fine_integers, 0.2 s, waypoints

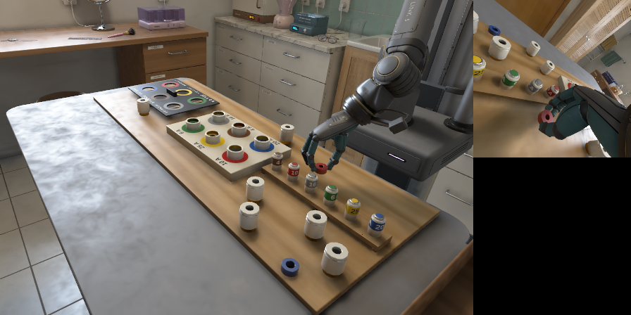R 433 76 52, 0 0 -100, 78 -62 0, 19, tips 12 24 104, 20 56 105, 6 55 105. Base. Camera 938 408 408, -55 -66 -52, -78 62 4
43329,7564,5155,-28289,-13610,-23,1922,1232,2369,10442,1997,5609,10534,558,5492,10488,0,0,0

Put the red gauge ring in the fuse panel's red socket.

49849,-1666,9823,-25777,-17904,-4,442,1328,3273,10189,1900,5073,10379,552,5207,10400,11,50,0
